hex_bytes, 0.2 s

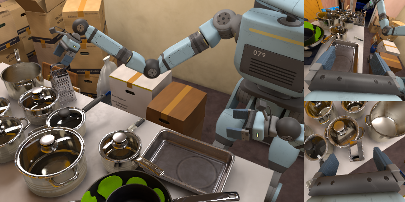R -432 708 1224, -57 73 -37, -54 0 84, 94. L 282 697 755, -89 21 40, 41 0 91, 94. Camera 947, 0 62 78, 100 0 0

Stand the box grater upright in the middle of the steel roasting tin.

7FC8028F080080080051B800800800800800800000
